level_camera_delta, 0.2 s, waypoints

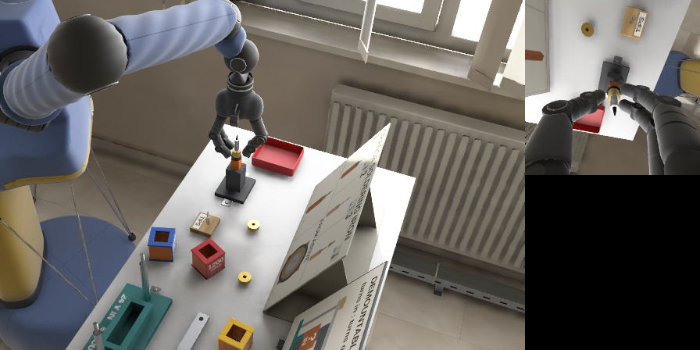R -9 1041 1192, 0 100 -1, -98 0 19, 23, tips 0 -23 177, 15 22 178, -15 22 178. Camera 1182, 3 69 73, 100 -5 0

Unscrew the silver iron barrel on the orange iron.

R499500499499548500501t500500500i500500500m500500500
